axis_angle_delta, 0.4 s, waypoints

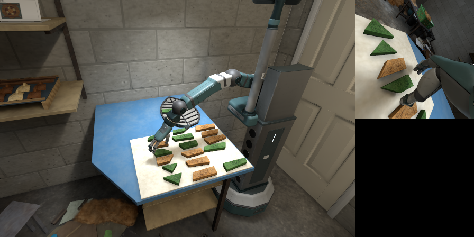R -116 761 63, 18 10 -98, -47 88 0, 82, tips 15 -1 124, 21 95 126, 4 96 125. Base. Camera -823 915 711, 79 -28 -54, -32 -95 2

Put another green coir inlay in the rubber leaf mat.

position: -0.1 0.0 -3.4; rotation: 0.34 -0.63 0.70 0.7; gripper: 8.1; thumb: 0.0 0.0 0.0; index: 0.0 0.0 0.0; middle: 0.0 0.0 0.0
base: 0.0 0.0 0.0
